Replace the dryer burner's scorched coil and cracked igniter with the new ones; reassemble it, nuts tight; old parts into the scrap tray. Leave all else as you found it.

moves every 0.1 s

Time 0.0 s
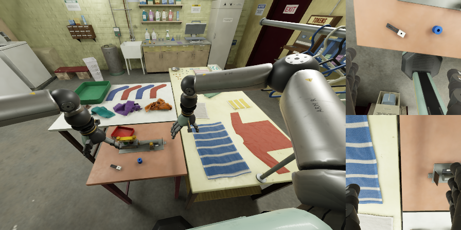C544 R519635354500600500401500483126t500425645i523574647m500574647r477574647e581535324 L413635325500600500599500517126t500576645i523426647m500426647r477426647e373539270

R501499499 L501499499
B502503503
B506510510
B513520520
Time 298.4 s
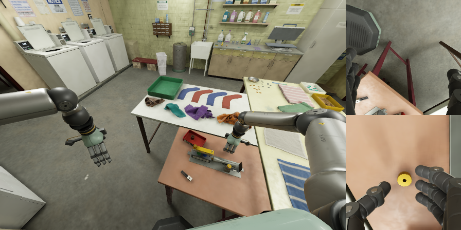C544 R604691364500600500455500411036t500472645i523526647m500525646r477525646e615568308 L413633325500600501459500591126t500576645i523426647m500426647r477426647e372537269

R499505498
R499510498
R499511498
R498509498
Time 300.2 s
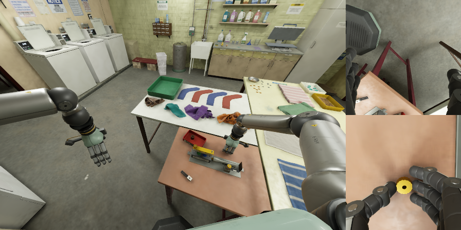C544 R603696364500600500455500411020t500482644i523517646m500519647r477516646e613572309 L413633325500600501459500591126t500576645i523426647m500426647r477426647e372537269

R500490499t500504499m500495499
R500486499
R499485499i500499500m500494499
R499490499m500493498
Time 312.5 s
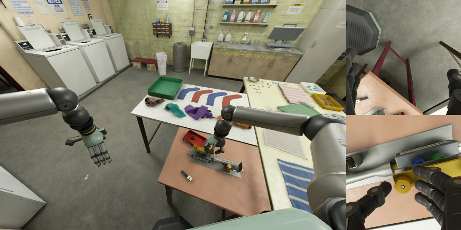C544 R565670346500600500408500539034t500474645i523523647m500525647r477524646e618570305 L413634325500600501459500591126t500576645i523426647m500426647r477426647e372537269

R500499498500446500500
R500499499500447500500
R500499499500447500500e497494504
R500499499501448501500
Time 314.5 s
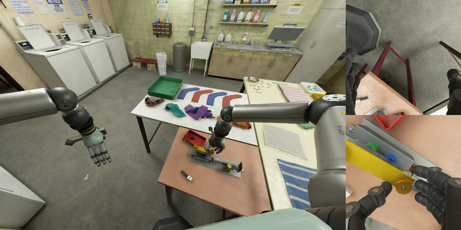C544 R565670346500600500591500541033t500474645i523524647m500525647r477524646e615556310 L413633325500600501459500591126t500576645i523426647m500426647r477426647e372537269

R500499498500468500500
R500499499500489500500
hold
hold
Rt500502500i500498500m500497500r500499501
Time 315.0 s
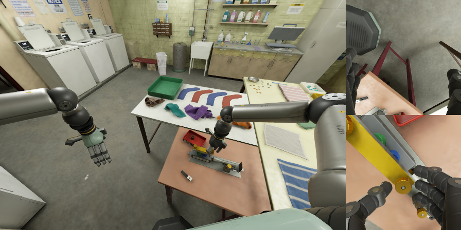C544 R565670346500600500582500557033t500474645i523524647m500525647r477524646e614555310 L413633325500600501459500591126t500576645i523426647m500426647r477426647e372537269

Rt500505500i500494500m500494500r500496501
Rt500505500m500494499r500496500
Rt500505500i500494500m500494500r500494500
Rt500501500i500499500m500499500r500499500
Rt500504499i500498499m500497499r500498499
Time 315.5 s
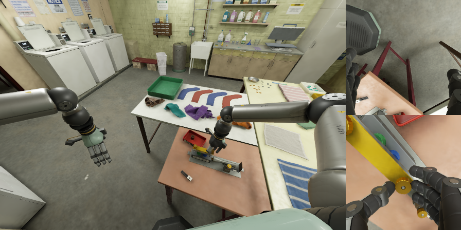C544 R565670346500600500582500557022t500479645i523517647m500519647r477519647e614556310 L413633325500600501459500591126t500576645i523426647m500426647r477426647e372537269

Rt500507497i500497498m500496498r500497498
Rt500510496i500495498m500494498r500495498
R500499499500504500500
R500499499500522500500m500494498
R501499499500542500500i500498500m500493498r500498500
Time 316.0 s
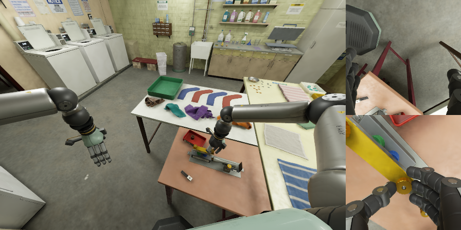C544 R565670346500600500589500546019t500482644i523513645m500518647r477515645e615556310 L414633325500600501459500591126t500576645i523426647m500426647r477426647e372537269

R501498499500552500500
R501498499500552500500e500505500
R501499499500553500500t500508498m500492498
R500499499500553500500r500499500
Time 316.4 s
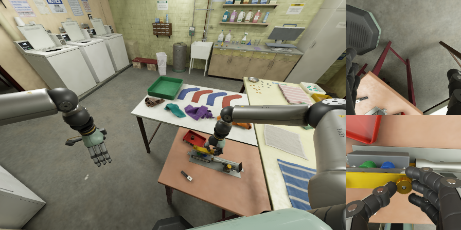C544 R565671346500600500595500469019t500482644i523512645m500518647r477514645e616560308 L414634325500600501458500591126t500576645i523426647m500426647r477426647e372537269

R500499498500553500500
R500499498500553500500i500499500m500491498r500499500
R500499498500554500500t500508497m500490497r500499500e500504500
R500499498500553500500
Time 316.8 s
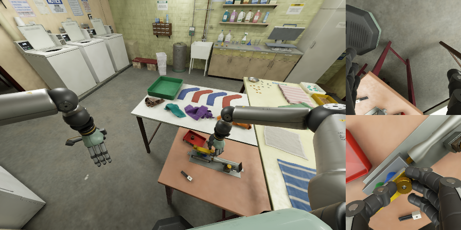C544 R565670346500600500545500411019t500482644i523511645m500518647r477513645e617562307 L413633325500600501459500591126t500576645i523426647m500426647r477426647e372537269

R500499498500554500500i500499500
R500499498500554500500m500491497
R499499498500554500500t500507498
R499499499500553500500i500501500
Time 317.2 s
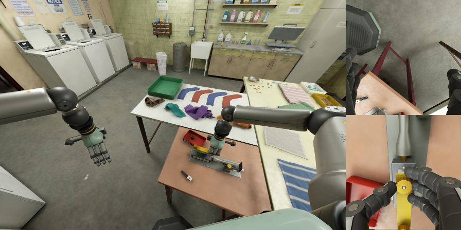C544 R565670346500600500467500406019t500482644i523510645m500518647r477512645e618565306 L413633325500600501459500591126t500576645i523426647m500426647r477426647e372537269

R499499499500553500500t500506498r500501500e497503502
R499499499500553500500m500493498
R499499499500553500500t500505499r500501501
R499499499500553500500
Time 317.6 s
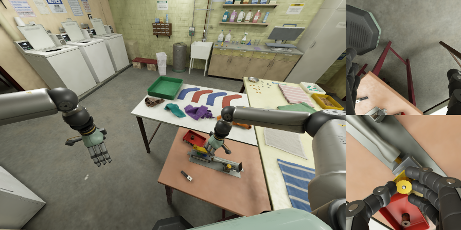C544 R565670346500600500410500457019t500482645i523511645m500518647r477513645e618567306 L413634325500600500458500591126t500576645i523426647m500426647r477426647e372537269

R499499499500554500500t500506498m500492498
R499499500500554500500
R500499500500554500500t500505498i500501501m500494498r500501500e498504501
R500499500500553500500t500504499i500502501m500495498
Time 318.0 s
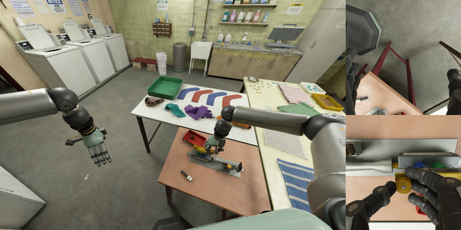C544 R565670346500600500406500534019t500481645i523512645m500518647r477513646e618570305 L413633325500600501458500591126t500576645i523426647m500426647r477426647e372537269

R500499500500554500500t500503499
R500499500500554500500r500501500
R500499499500554500500m500495499e498504501
R500499499500555500500t500505499
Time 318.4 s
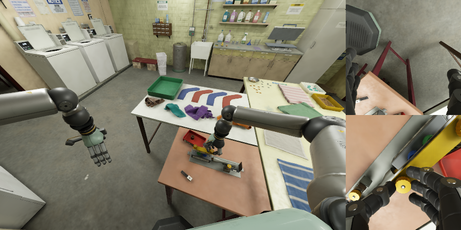C544 R565670346500600500460500592020t500480645i523513646m500518647r477515646e619572304 L413633325500600501458500591126t500576645i523426647m500426647r477426647e372537269

R500499499500553500500t500506498i500499500m500494499r500499500
R500499499500549499500t500507498m500494498
R500499499500531499500t500506498
Rt500505498m500495498
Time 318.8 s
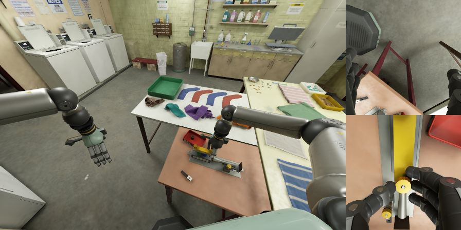C544 R565670346500600500525500597019t500481645i523512646m500518647r477514646e619574304 L413633325500600501459500591126t500576645i523426647m500426647r477426647e372537269

R500499499501502500500t500504498i500501500r500501500
Rt500503499m500496499
hold
hold
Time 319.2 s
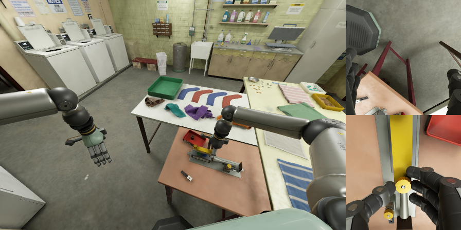C544 R565670346500600500526500596020t500480645i523513646m500518647r477515646e619574303 L413633325500600501459500591126t500576645i523426647m500426647r477426647e372537269

R500499499500499500500t500501500m500499500
Rt500500499m500501500
R500499499500498500500t500499500
R500499499500495500500i500501500m500501500r500501500
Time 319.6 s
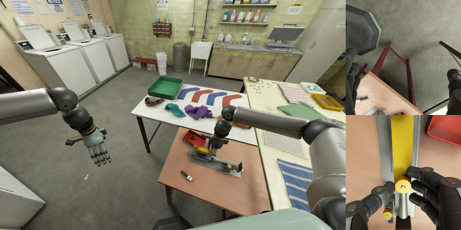C544 R565670346500600500524500597022t500479645i523513646m500519647r477515646e619574303 L413633325500600501459500591126t500576645i523426647m500426647r477426647e372537269

R500499499500477500500t500499500i500502500m500501500r500502500e497496504
R500499499500458500500t500497500i500504500m500503500r500504500
R500499499500448500500t500494499i500509500m500506499r500507500
R500499498500447500500m500505499r500507500
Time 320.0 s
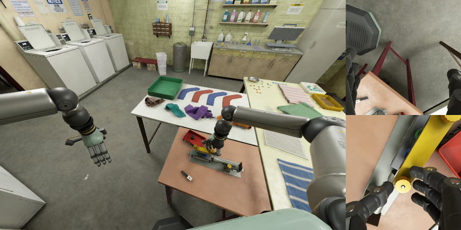C544 R565670346500600500464500593029t500476645i523519646m500522647r477520646e619572304 L413633325500600501459500591126t500576645i523426647m500426647r477426647e372537269

R500499499500446500500t500497500i500506501r500505501e498492504
R500500499500447500500t500499500i500503501m500501500
R500499499500446500500
R500499498500446500500t500501500i500501500r500501500
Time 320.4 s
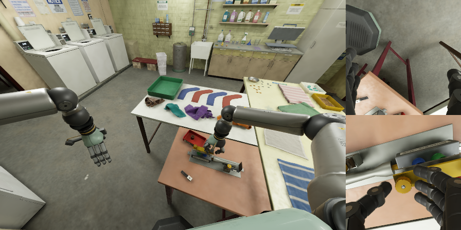C544 R565670346500600500408500539033t500474645i523523647m500524647r477523647e619569305 L413633325500600501459500591126t500576645i523426647m500426647r477426647e372537269

R500499499500446500500
R500499499500447500500
R500499499500447500500e497493504
R500499499500447500500
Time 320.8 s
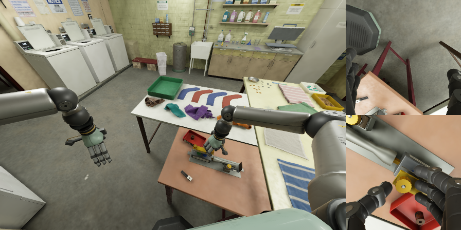C544 R565670346500600500408500462033t500474645i523524647m500524647r477524647e618568305 L413633325500600501458500591126t500576645i523426647m500426647r477426647e372537269

R500499499500447500500
R500499499500447500500
R500499499500446500500e497492504
R500500498500447500500
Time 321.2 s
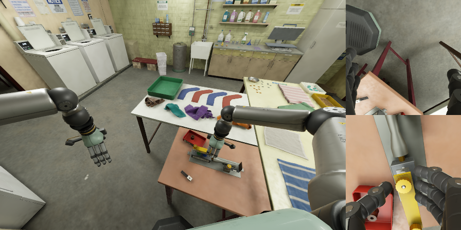C544 R565670346500600500463500407033t500474645i523524647m500524647r477524647e618565306 L413633325500600501458500591126t500576645i523426647m500426647r477426647e372537269

R500499499500447500500
R500499499500447500500
R500499499500447501500
R500499498500448501500e497494503
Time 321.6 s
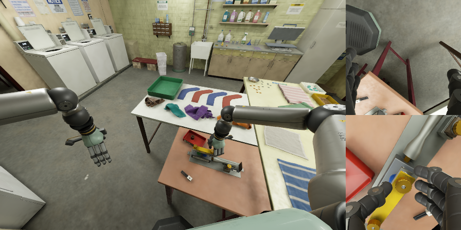C544 R565670346500600500540500408033t500474645i523524647m500524647r477524647e617563307 L414633325500600501459500591126t500576645i523426647m500426647r477426647e372537269

R500499499501446500500
R500499499501446500500
R500500498500447500500e495494505
R500499499500448500500
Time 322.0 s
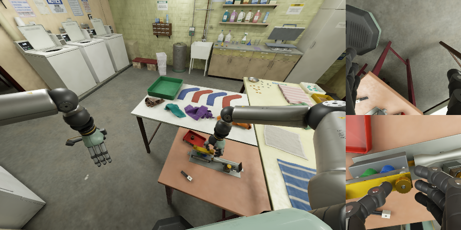C544 R565670346500600500593500464033t500474645i523524647m500524647r477524647e616560308 L413634325500600501459500591126t500576645i523426647m500426647r477426647e372537269

R500499499500447500500
R500499499500446500500
R500499499500447500500e494492506
R500499499500451501500
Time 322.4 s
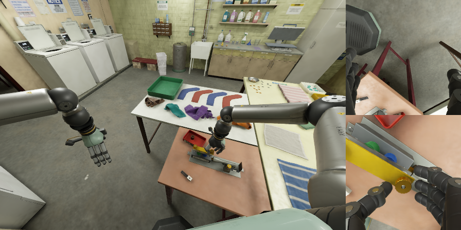C544 R565670346500600500591500541033t500474645i523524647m500524647r477524647e615557309 L413633325500600501459500591126t500576645i523426647m500426647r477426647e372537269

R500499499500469501500
R500499498500489500500
hold
hold
Rt500501500i500498500m500498500r500498500
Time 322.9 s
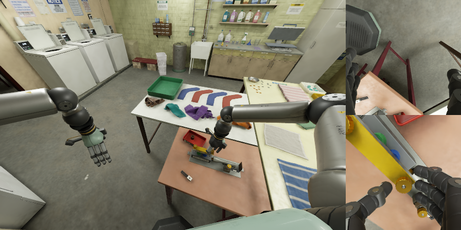C544 R565670346500600500582500557032t500474645i523524647m500524647r477524647e615556310 L413633325500600501459500591126t500576645i523426647m500426647r477426647e372537269

Rt500504500i500495500m500495500r500495500
hold
Rt500504500i500495500m500495500r500495500
Rt500504500i500496500m500495500r500496500
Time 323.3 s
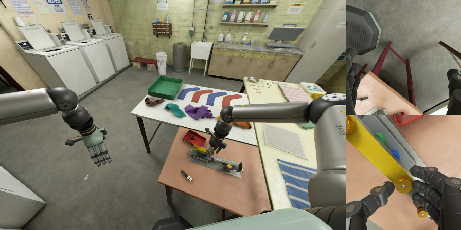C544 R565670346500600500582500557023t500479645i523518647m500519647r477518647e615556310 L413633325500600501458500591126t500576645i523426647m500426647r477426647e372537269

Rt500504500
Rt500502499i500499499m500499499r500499499
Rt500505498i500498499m500497499r500498499
Rt500508497i500497499m500495498r500497499
Ri500497499r500497499
R501499499500504500500t500508497i500496499m500493498r500496499
R501499499500522500500
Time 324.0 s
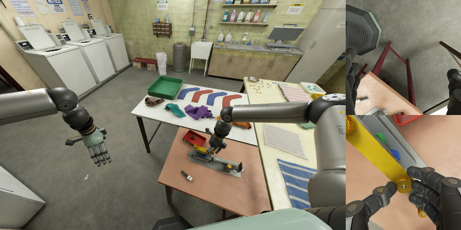C544 R565670346500600500583500555019t500482644i523514645m500519647r477514645e615556310 L414633325500600501459500591126t500576645i523426647m500426647r477426647e372537269

R501499499500542500500
R501499499500552500500m500492498
R501499499500554499500i500499500r500499500e499505501
R501499499500553499500t500508498
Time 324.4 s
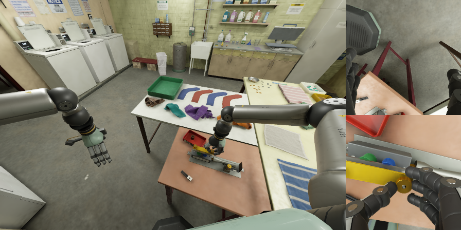C544 R565670346500600500599500489019t500482644i523512645m500518647r477512645e616558309 L413633325500600501459500591126t500576645i523426647m500426647r477426647e372537269

R501499499500553500500
R501499499500554500500
R501499498500555500500i500499500m500491497r500499500
R501499498500554500500e499506500
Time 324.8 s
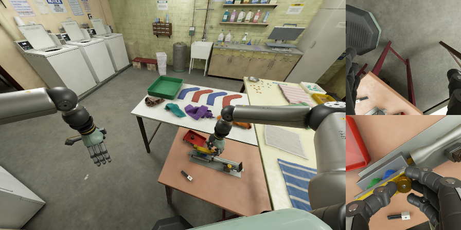C544 R565669346500600500561500421019t500482644i523511645m500518647r477511645e617562307 L414633325500600501459500591126t500576645i523426647m500426647r477426647e372537269

R500499498500553500500
R500500498500552499500t500507498m500492498
R500499498500554500500t500505498i500501500m500494498r500501500
R500499498500553500500i500502501m500494499r500502501e500503500
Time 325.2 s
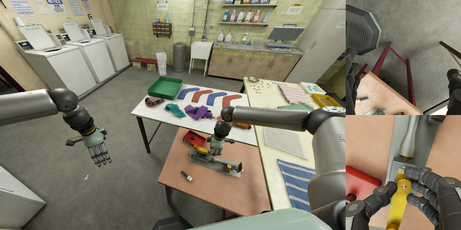C544 R565670346500600500487500401019t500482644i523510645m500518647r477511645e618565306 L414634325500600500458500591126t500576645i523426647m500426647r477426647e372537269

R500499498500553500500t500504499m500495499
R500499499500553500500m500494499
R500499499500554500500t500504499m500494498
R499499499500554500500t500503499i500501500m500495498r500501500
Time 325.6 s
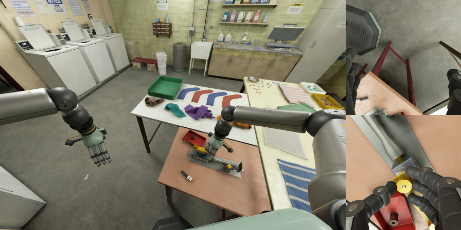C544 R565670346500600500420500440019t500482645i523512646m500519647r477512646e618567306 L413633325500600501459500591126t500576645i523426647m500426647r477426647e372537269

R499500499500554500500t500502499
R500499499500554500500i500502501m500496499r500502501e498504501
R500499499500554500500i500501500m500496499r500501500
R500499499500553500500t500506499i500499500m500494499r500499500
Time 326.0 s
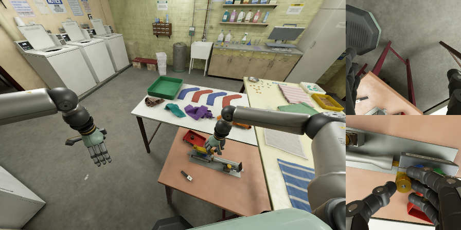C544 R565670346500600500401500516020t500481645i523513646m500518647r477514646e619569305 L413633325500600501458500591126t500576645i523426647m500426647r477426647e372537269

R500499499500553500500t500506498m500494498
R500499499500553500500m500493498e498504501
R500500499500553500500m500494498
R499499500500554500500t500503499m500495498
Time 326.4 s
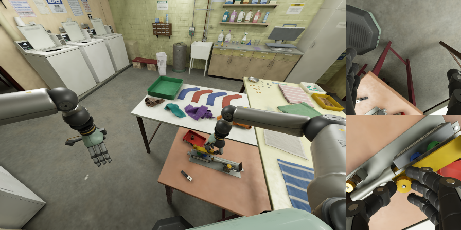C544 R565670346500600500442500582019t500482645i523512646m500518647r477512646e619571304 L413633325500600501459500591126t500576645i523426647m500426647r477426647e372537269

R500499500500554500500i500501500r500501500
R500499500500553500500t500502500m500496499e498503501
R500499499500549500500m500496499
R499500499500531500500t500505499m500495499
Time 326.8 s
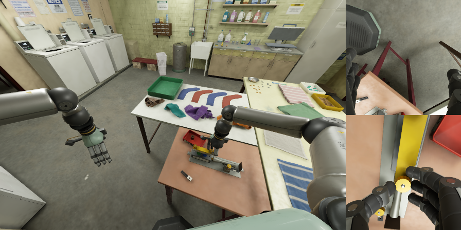C544 R565670346500600500516500599021t500480645i523513646m500518647r477513646e619573304 L413633325500600501459500591126t500576645i523426647m500426647r477426647e372537269

R499500499500512500500
hold
Rt500504499m500496499
Rt500503499m500497499
Rt500501500m500499500
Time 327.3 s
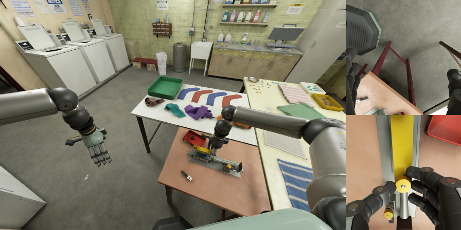C544 R565670346500600500526500597020t500480645i523513646m500518647r477513646e619573304 L413634325500600501459500591126t500576645i523426647m500426647r477426647e372537269

R500499499501499500500t500499500m500501500
Ri500501500r500501500
R500500499500495500500t500499500i500502500m500501500r500502500
R500500499500478500500t500499500m500501500
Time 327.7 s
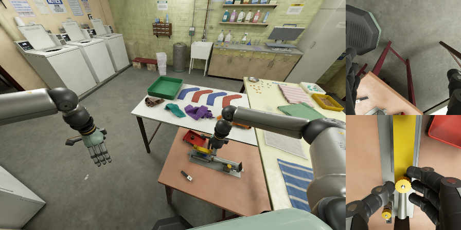C544 R565670346500600500518500598023t500479646i523514646m500519647r477514646e619573303 L413634325500600501459500591126t500576645i523426647m500426647r477426647e372537269

R500500499500460500500t500497500i500504500m500503500r500504500
R501499499500452500500t500493499i500508500m500506499r500508500
R500499499500451500500t500495499i500508500m500504499r500508500e497493505
R500499498500450500500t500498500i500506501r500506501
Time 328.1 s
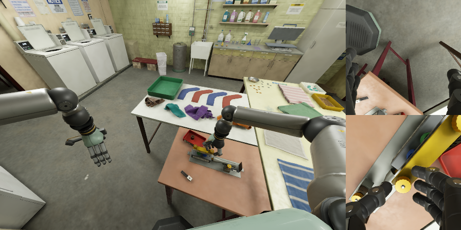C544 R565670346500600500450500587033t500474645i523521646m500524646r477522646e619571304 L413633325500600501459500591126t500576645i523426647m500426647r477426647e372537269

R500499499501451500500i500504501
R500500498500450500500
R500499499500450500500r500501500
R500499499500450500500e497494504
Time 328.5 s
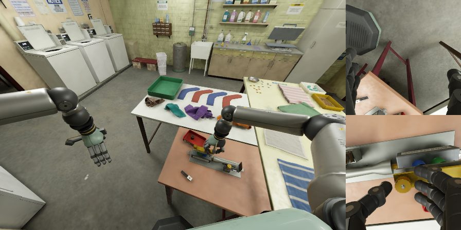C544 R565670346500600500405500530032t500474645i523524647m500524646r477524647e619570305 L413633325500600501459500591126t500576645i523426647m500426647r477426647e372537269

R500499499500450500500
R500499499501449500500
R501499499501450500500
R501499499500450500500
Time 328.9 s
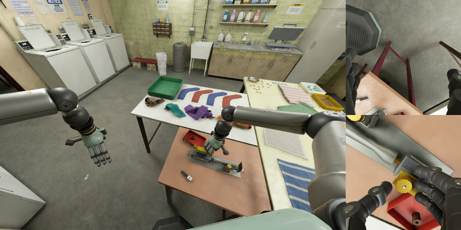C544 R565670346500600500410500456032t500474645i523524647m500524646r477524647e619568305 L413634325500600501458500591126t500576645i523426647m500426647r477426647e372537269

R500499499500453500500e496493505
R499500499500471500500
hold
hold
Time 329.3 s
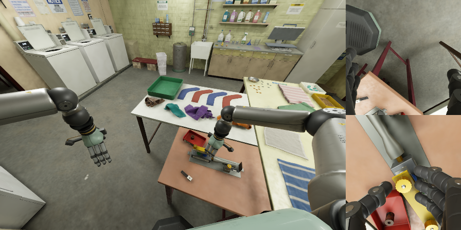C544 R565670346500600500431500428032t500474645i523524647m500524646r477524647e618566306 L414633325500600501459500591126t500576645i523426647m500426647r477426647e372537269

hold
Rt500505499i500496500m500497500r500496500
Rt500506499i500495500m500496500r500495500
Rt500506500i500495500m500496500r500495500
Rt500505500i500495500m500496500r500495500
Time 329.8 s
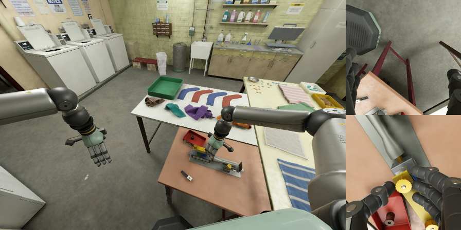C544 R565670346500600500430500428024t500479645i523519647m500520646r477519647e618566306 L413633325500600501459500591126t500576645i523426647m500426647r477426647e372537269

Rm500496500
Rt500502499i500499499m500499500r500499499
Rt500505498i500498499m500498499r500498499
Rt500509496i500496498m500496498r500497498
R500499498500510500500t500510496r500496499
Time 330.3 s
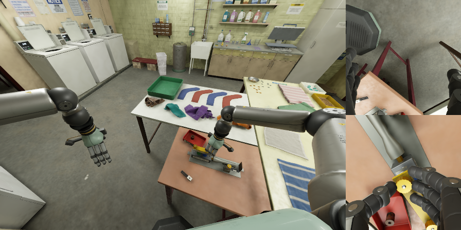C544 R565670346500600500429500430019t500482644i523515645m500519646r477515645e618566306 L413633325500600501459500591126t500576645i523426647m500426647r477426647e372537269

R500499498500529500500i500496499m500495499
R500498498500542500500
R500498497500547500500m500494499
R499499498500548500500m500493498r500499500
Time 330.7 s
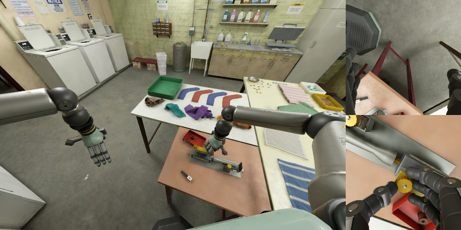C544 R565670346500600500401500483019t500483644i523512645m500520647r477513645e619568305 L413633325500600500459500591126t500576645i523426647m500426647r477426647e372537269

R499499498500548500500t500508498e497504502
R499499498500548500500
R498499499500548500500m500492498
R498499498500548500500
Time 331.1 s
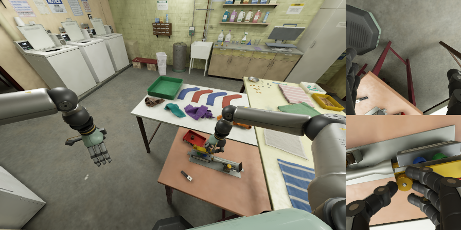C544 R565670346500600500414500552019t500483644i523512645m500519646r477512645e619570304 L413633325500600500458500591126t500576645i523426647m500426647r477426647e372537269

R497499497500547500500
R497499498500547500500t500508497m500494498e497503502
R498499499500547500500t500506498
R498499500500548500500t500505498i500501501r500501501
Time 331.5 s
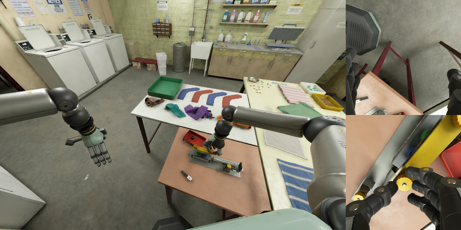C544 R566670346500600500468500595019t500483644i523512645m500519646r477512645e619571304 L413634325500600501458500591126t500576645i523426647m500426647r477426647e372537269

R497500500500547500500m500494498
R497499500501537500500
R498499500501518500500m500495499
Rt500507498
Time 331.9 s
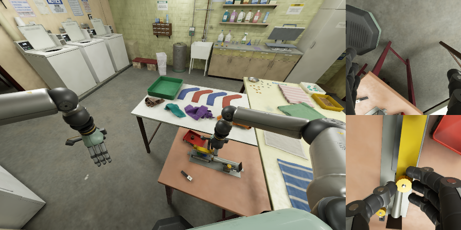C544 R565670346500600500510500599020t500482645i523513646m500519646r477513646e619573304 L413634325500600501458500591126t500576645i523426647m500426647r477426647e372537269

hold
hold
R499499501500513500500t500506498
R499499501500523500500
